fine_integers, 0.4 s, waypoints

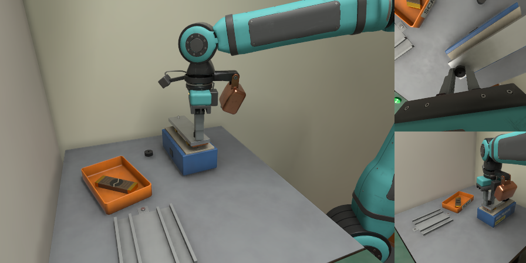R 511 -6 115, 0 0 -100, 20 -98 0, 24. Camera 436 609 402, 12 -90 -42, -99 -13 0
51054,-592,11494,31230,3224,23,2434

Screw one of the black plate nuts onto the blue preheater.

51102,-597,11489,31152,3916,7,3534
